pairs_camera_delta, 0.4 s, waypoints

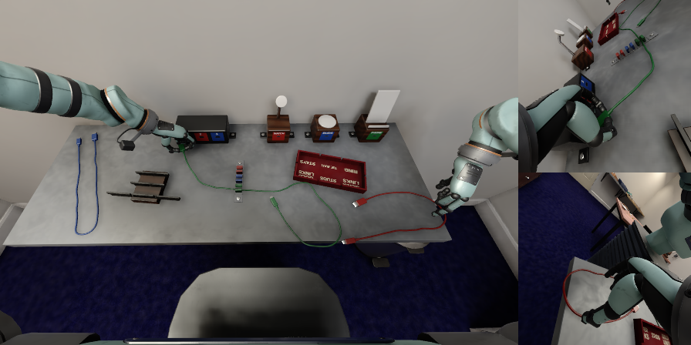R 447 67 496, 0 50 86, -51 74 -43, 49, tips 13 -3 104, 13 81 105, 5 36 63. L -231 -66 604, -1 57 82, -94 28 -21, 4, tips 15 -28 91, 15 -52 91, 5 -38 53. Base. Head 0 50. Camera 514, 0 -51 -86

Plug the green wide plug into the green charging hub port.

R: position x=+0 y=+0 z=+0 grip=+1 thumb thumb_x=+1 thumb_y=+0 thumb_z=+1 index index_x=+0 index_y=+0 index_z=+0 middle middle_x=+0 middle_y=+0 middle_z=+0 | L: position x=+7 y=+0 z=-11 rotation rx=-0.4 ry=+8.0 rz=+12.0 grip=-4 thumb thumb_x=+3 thumb_y=-22 thumb_z=-16 index index_x=+4 index_y=+21 index_z=-15 middle middle_x=+0 middle_y=+0 middle_z=+0 | base forward=+0 left=+0 turn_left=+0.0
